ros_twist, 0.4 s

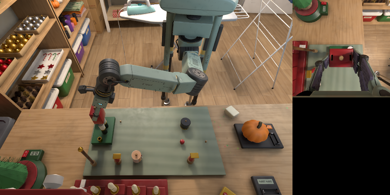R 760 -351 1064, 10 -42 -90, -97 -22 0, 57. Camera 1089 -25 1651, -59 -18 -78, -23 97 -4

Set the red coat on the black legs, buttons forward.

twist: {linear: {x: 0.000, y: -0.002, z: -0.005}, angular: {x: 0.00, y: 0.00, z: 0.00}}
gripper: {position: 0.044}
